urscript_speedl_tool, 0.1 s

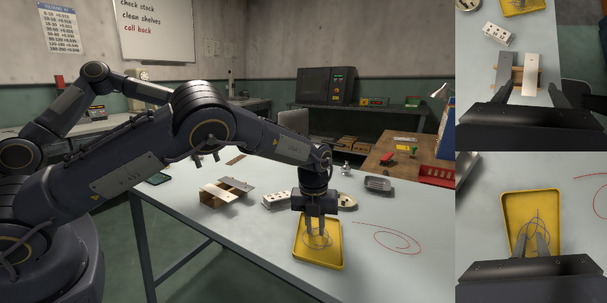R 235 401 518, 16 98 6, 91 -13 -40, 20. L -74 278 735, 35 87 -36, -71 -1 -71, 74. Base. Camera 425, -1 31 95, 100 2 0

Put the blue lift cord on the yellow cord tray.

speedl(in_tool([0.004, 0.005, -0.065, 0.00, 0.00, 0.00]), a=5) # right
rq_move(209) # right
speedl(in_tool([0.000, 0.000, 0.000, 0.00, 0.00, 0.00]), a=5) # left
rq_move(84) # left
set_base([0.000, 0.000, 0.00])
